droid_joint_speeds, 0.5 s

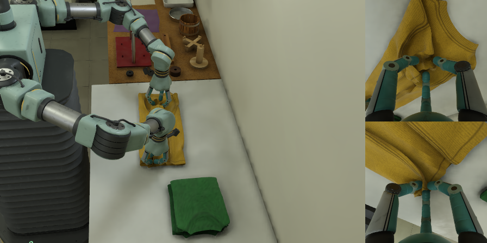R joints 89 40 -117 95 -105 72 -59, 482 -222 825, -10 10 -99, 0 -99 -10, 10, tips 0 -16 144, 10 6 143, -10 6 143. L joints 82 20 -102 79 -117 87 103, 541 91 837, -4 -4 -100, 35 93 -5, 35, tips 0 25 146, 22 -13 146, -22 -13 146. Torso joints 386. Base. Camera 374 -1165 1995, 15 69 -71, 99 -15 6

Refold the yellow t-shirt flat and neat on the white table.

[0.00, 0.00, 0.00, -0.01, 0.01, 0.00, -0.01, 0.88, 0.000, -0.005, 0.002, 0.004, 0.001, 0.002, -0.004, 0.002, 0.002, 0.00, 0.00, 0.00, -0.01, 0.00, 0.00, -0.01, 0.75, 0.000, 0.000, 0.000, 0.000, 0.000, 0.000, 0.000, 0.000, 0.000, 0.000, 0.000, 0.000, 0.000]
